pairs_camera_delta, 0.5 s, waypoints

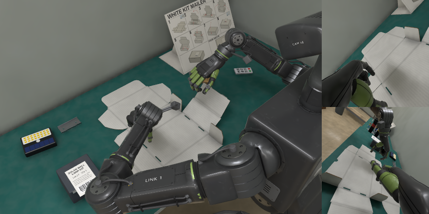R 175 -71 1222, -7 73 68, -87 29 -40, 0, tips 64 96 80, 23 81 105, 5 84 111, -13 78 106, -31 68 91. L -61 88 1166, 3 70 71, 44 63 -64, 48, tips 15 -1 124, 15 -86 121, 6 -44 75, -10 -40 66, -21 -39 60. Base. Camera 989, 0 -70 -71

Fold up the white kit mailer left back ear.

R: position x=+0 y=+0 z=+0 rotation rx=+0.0 ry=-0.3 rz=+0.3 thumb thumb_x=+0 thumb_y=+0 thumb_z=+0 middle middle_x=+0 middle_y=+0 middle_z=+0 ring ring_x=+0 ring_y=+0 ring_z=+0 little little_x=+0 little_y=+0 little_z=+0 | L: position x=-25 y=+12 z=+6 rotation rx=-1.1 ry=-12.1 rz=-14.4 grip=-25 thumb thumb_x=+1 thumb_y=-19 thumb_z=-15 index index_x=+2 index_y=+17 index_z=-14 middle middle_x=+0 middle_y=+0 middle_z=-1 ring ring_x=+0 ring_y=-1 ring_z=-1 little little_x=+0 little_y=+0 little_z=+0 | base forward=+0 left=+0 turn_left=+0.0
